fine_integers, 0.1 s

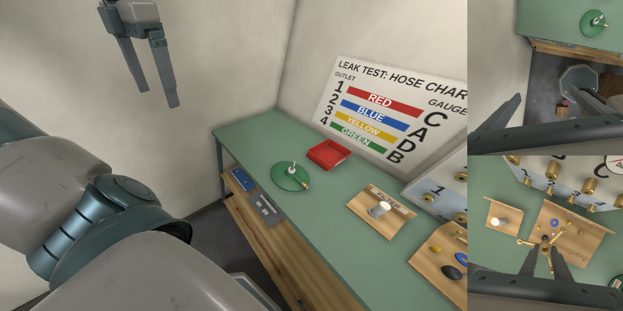R 512 -311 140, 0 0 -100, -10 -99 0, 31. L 289 448 327, 0 0 -100, 0 -100 0, 128. Base. Camera 116 53 490, 55 46 -70, 64 -77 0
51196,-31138,13955,31339,-1618,-13,3136,28919,44812,32663,31412,1,-38,12800,0,0,0

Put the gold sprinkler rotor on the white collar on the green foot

51818,-23387,14474,31402,-513,-71,2117,28904,44823,32690,31405,-1,-16,12800,-4,1,3
